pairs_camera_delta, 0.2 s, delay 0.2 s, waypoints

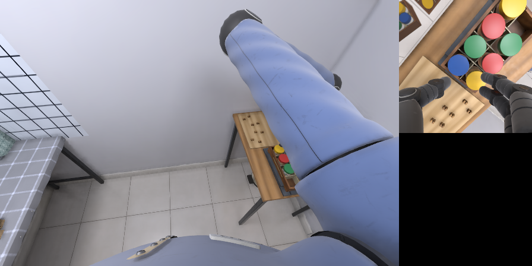R 487 46 922, -1 63 78, -70 55 -46, 57, tips 0 -40 176, 15 39 178, -15 39 178. Base. Camera 895, 0 -61 -79

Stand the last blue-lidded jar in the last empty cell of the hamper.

position x=+3 y=-38 z=+38 rotation rx=+0.4 ry=+2.2 rz=+2.1 grip=+1 thumb thumb_x=+0 thumb_y=+0 thumb_z=+0 index index_x=+0 index_y=+1 index_z=+0 middle middle_x=+0 middle_y=+0 middle_z=+0 | base forward=+0 left=+1 turn_left=+0.0
